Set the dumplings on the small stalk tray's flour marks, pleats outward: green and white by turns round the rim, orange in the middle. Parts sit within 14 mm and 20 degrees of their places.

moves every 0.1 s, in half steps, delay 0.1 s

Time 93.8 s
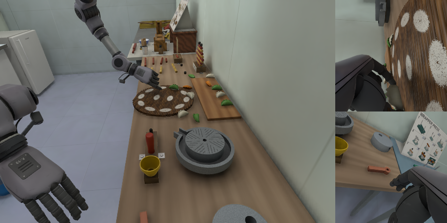C533 R436594311500600500588500452096t515488623i526605624m505606625r484606622l460602603e349544369 L482608478568563536445511583029t515485624i523426626m505456568r488459561l473461555e398518517

hold
L500510500
L500520500
L500524498
L500520498t500497500i500503499
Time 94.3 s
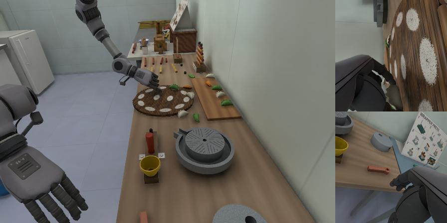C533 R436594310500600500588500452096t515488623i526605624m505606625r484606622l460602603e349544369 L482611478569563536446512583029t515485624i523426626m505456568r488459561l473461555e399519516

L500514500t500499500i500501500
L500508502t500501500i500499500
L500504500
Lt500501500i500499500
Lt500501500i500499500
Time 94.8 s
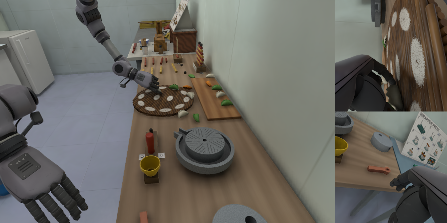C533 R436594311500600500588500452096t515488623i526605624m505606625r484606622l460602603e349544369 L482613478569563536446512583031t515486624i523424626m505456568r488459561l473461555e399521515

Lt500503500i500497500
Lt501506500i501492500m500500502r500500502l500500501
Lt501507500i501492500m500500504r500501503l500501503
Lt500504500m500500504r500501504
Lm500500503l500501503
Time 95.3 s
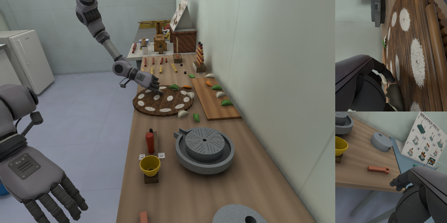C533 R436594310500600500588500452096t515488623i526605624m505606625r484606622l460602603e349544369 L482613478569563536446512583041t515492624i524416626m505456571r489460563l473462557e399521515

L500498500t500501500m500500502
L500488500r500500501
L500476500t501500500
L500468500498494502500t500498500
L502468500498486506500t500499500i500501500
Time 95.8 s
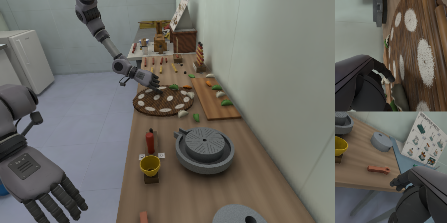C533 R436594310500600500588500452096t515488623i526605624m505606625r484606622l460602603e349544369 L482610478568563536446511583043t515494624i524415626m505456574r489460566l473463559e399520516

L504476498494474512500t500496500i500504500
L504484498492464516500t500493500i499507500
L504488498492460518500t500490500i499509500
L504490498490458518500t500491500i500505500
L504492498488456518500t500499500i500504500
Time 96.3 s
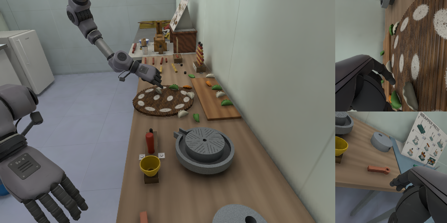C533 R436594310500600500588500452096t515488623i526605624m505606625r484606622l460602603e349544369 L482605478548574548424508564030t515485624i523423626m505456574r489460566l473463559e391521509

L504494498486454518500t500499500
L504496498484452520500t500501500i500504499
L506494502482448522500t501496500i500505499m500500498r500500498l500499498
L506494502480446522500t500498500i500499500m500500501r500500501l500499500
L506496502478446520500m500500501r500500501l500500501
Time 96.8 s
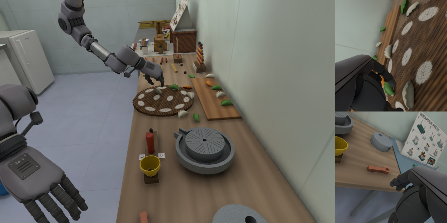C533 R436594310500600500588500452096t515488623i526605624m505606625r484606622l460602603e349544369 L482604478512587548403499526024t515482624i523429625m505456573r489460565l473462558e386528494

L504496504476446518500r500500501
L506494506474446516500
L506496506472446516500
L504498508470446514500
L502498508470448510500
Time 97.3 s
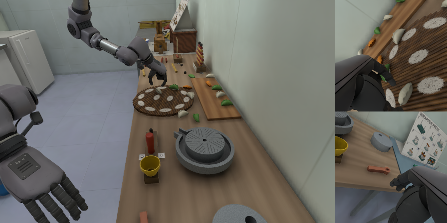C533 R436594310500600500588500452096t515488623i526605624m505606625r484606622l460602603e349544369 L482604479479595522403484481025t515481624i523426626m505456574r489460566l473462560e394533494

L502496508470450508500
L500498508468450506500
L500500510468450502500
L496500510470456500500
L496500506472462498500
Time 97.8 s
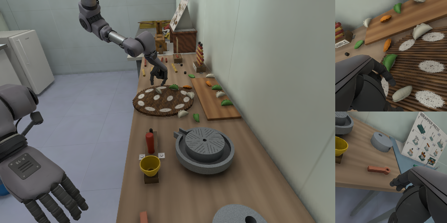C533 R436594311500600500588500452096t515488623i526605624m505606625r484606622l460602603e349544368 L482604479473595484421469447025t515481624i523426626m505456574r489460566l473462560e404528509

L498500504480470496500
L498502504486480496500
L498502500492490498500
hold
hold
